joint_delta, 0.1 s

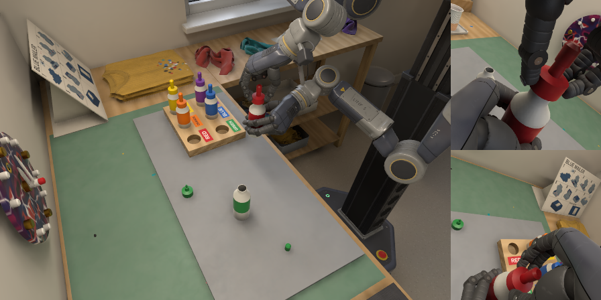R joints 24 109 -92 109 76 -104 120, 446 -114 277, 1 -4 -100, 78 -62 3, 24, tips 18 27 124, 23 67 125, 6 65 125, -10 43 56, -22 42 50. L joints -43 20 -24 93 -54 -82 137, 463 -128 186, 70 -56 -45, -62 -79 2, 16, tips 17 -30 123, 23 -57 124, 6 -63 124, -11 -44 56, -22 -42 51. Torso joints 630. Base. Camera 804 423 731, -31 -63 -71, -89 45 -1

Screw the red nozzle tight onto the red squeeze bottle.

R614452559586408613258485t499531488i498484494m500486494r500500500l500500500 L585416510592610694343485t497489497i499505499m500503499r500500500l500500500 B500500500
